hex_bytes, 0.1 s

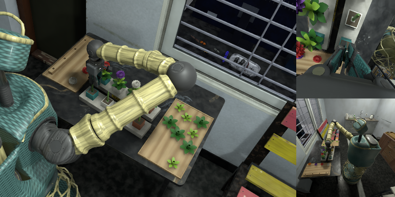R -91 1267 1098, -1 100 0, -53 0 -85, 7. Base. Camera 1428, 12 77 62, 99 -15 0

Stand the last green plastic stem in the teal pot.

8047FC856800800800FF9800800800
